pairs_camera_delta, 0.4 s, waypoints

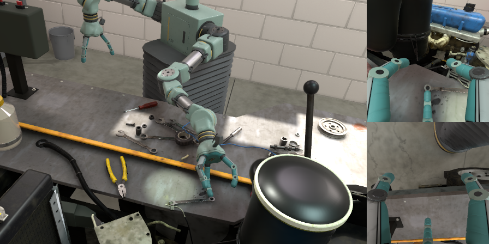R -406 -315 1490, -8 80 60, 65 50 -57, 142, tips 0 -82 147, 71 41 147, -71 41 147. L 101 197 1003, 14 86 -50, -70 -27 -66, 92, tips 0 51 146, 44 -26 147, -52 -31 145. Camera 796, 9 -80 -60

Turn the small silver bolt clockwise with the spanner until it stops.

R: position x=+0 y=+2 z=-2 rotation rx=+0.2 ry=+0.0 rz=+0.1 | L: position x=+7 y=+11 z=-20 rotation rx=-7.4 ry=-0.6 rz=-2.0 grip=-15 thumb thumb_x=+0 thumb_y=+0 thumb_z=+0 index index_x=+0 index_y=+0 index_z=+0 middle middle_x=+38 middle_y=+30 middle_z=-8
